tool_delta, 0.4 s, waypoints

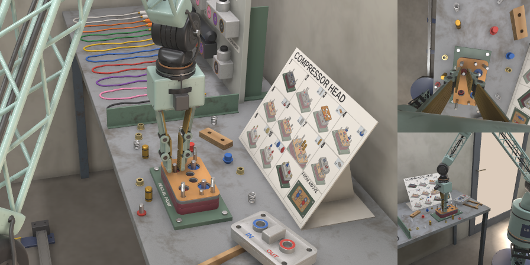R -37 851 1323, 0 100 0, 96 0 28, 19. Base. Camera 930, 1 50 86, 100 -3 0

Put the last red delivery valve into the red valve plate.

R497498475 B500500500
